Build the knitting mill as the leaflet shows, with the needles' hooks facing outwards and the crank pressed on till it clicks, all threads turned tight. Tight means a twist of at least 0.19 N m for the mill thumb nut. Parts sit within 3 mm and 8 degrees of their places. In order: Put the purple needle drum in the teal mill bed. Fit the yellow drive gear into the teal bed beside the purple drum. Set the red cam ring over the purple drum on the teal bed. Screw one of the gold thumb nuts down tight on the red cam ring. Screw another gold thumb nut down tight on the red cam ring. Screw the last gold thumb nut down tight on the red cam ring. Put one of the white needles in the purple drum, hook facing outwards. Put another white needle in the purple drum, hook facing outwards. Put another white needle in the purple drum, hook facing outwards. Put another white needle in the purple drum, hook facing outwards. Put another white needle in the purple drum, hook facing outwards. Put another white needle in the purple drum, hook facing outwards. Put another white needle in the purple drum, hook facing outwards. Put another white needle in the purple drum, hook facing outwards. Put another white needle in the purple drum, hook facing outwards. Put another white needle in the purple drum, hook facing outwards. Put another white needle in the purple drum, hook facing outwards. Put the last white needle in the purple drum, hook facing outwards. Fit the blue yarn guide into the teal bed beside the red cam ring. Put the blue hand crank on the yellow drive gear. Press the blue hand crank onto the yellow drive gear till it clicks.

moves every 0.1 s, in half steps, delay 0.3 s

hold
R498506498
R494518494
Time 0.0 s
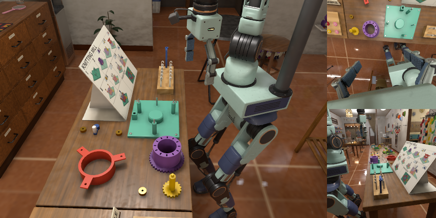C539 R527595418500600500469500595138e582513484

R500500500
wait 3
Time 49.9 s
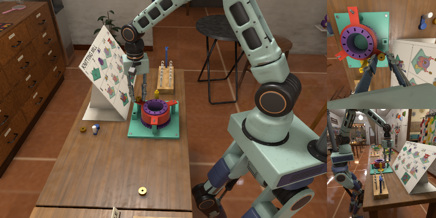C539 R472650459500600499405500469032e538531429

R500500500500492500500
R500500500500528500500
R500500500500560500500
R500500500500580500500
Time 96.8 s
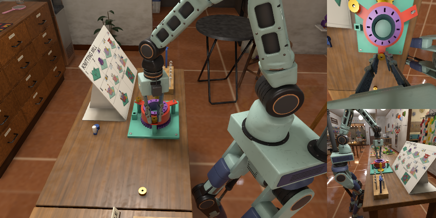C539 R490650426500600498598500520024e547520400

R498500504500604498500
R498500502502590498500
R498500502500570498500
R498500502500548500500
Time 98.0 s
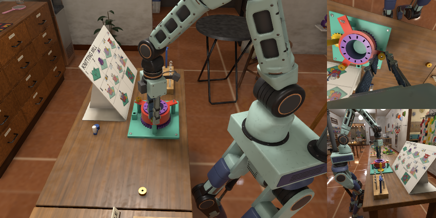C539 R490650426500600499550499413031e545521392

R500500500500392502500
R500500500498386502500
R502500500498386500500
R500500500500386500500
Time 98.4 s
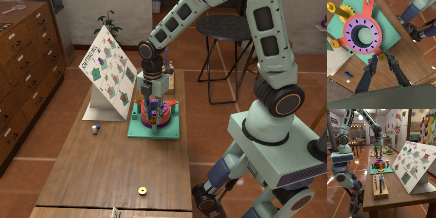C539 R490650426500600499592499461031e546520396

R500500500500386502500
R500500500500386502500
R502500500500384500500
R500500498500384500500
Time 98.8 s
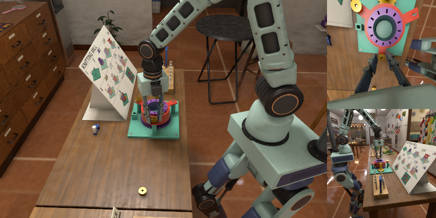C539 R490650426500600499590500543031e547520400

R500500500500384502500
R500500500498386502500
R500500500498384500500
R500502500500386502500
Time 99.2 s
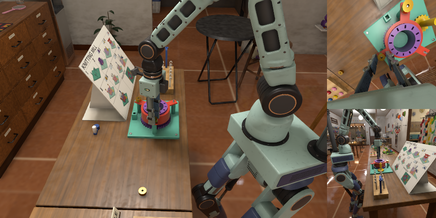C539 R490650426500600499526501597031e548519404

R500502500500384502500
R502500500500384502500
R500500500500386502500
R500500500500386502500
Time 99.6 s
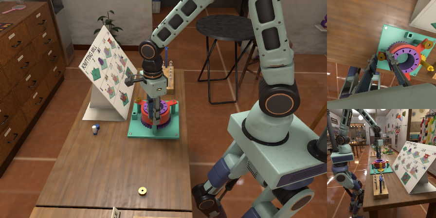C539 R490650426500600499443501582031e550519408

R500500500500386502500
R500500500500386502500
R500500500500386502500
R500500500500396502500
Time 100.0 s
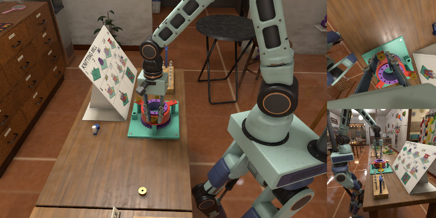C539 R490650426500600499401500511031e551519411

R500500500500410502500
R500500500500432500500
R500500500500456500468
R500500500500492500500
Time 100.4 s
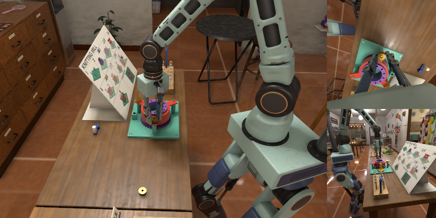C539 R490650426500600499423499436031e552519415

R500500500500528500500
R500500500500558500500
R500500500500580498500
R500500500500598498500
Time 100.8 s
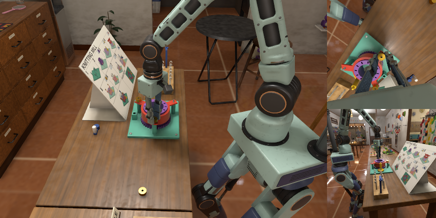C539 R490650426500600499439499421025e552520416

R500500500500610498500
R500500500500616498500
R500500500500616498500
R498500500500614496500
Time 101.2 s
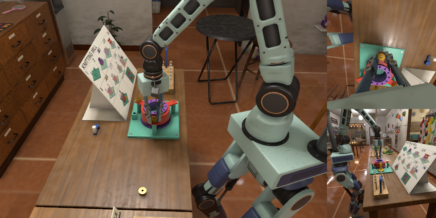C539 R490650426500600499404500472024e552519414

R498500500500614496500
R498500500500616496500
R498500500500614498500
R498500500500616498500
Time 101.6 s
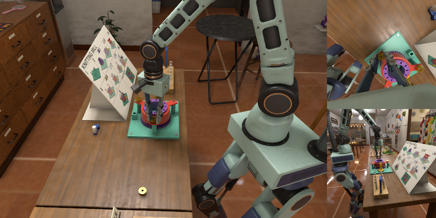C539 R490650426500600499416501555024e551519410

R498500500500614498500
R498500502500616498500
R498500502500616498500
R498500502500618500500
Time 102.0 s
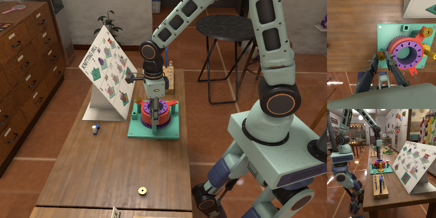C539 R490650426500600499487501599024e549519406

R498500502500618500500
R498500502500616500500
R498500502500616498500
R498500502500616498500
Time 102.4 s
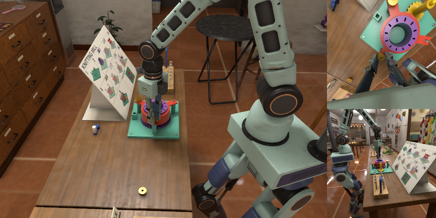C539 R490650426500600499567501574024e548520403

R498500502502614498500
R498500502502616498500
R498498502502614498500
R498498502500604500500
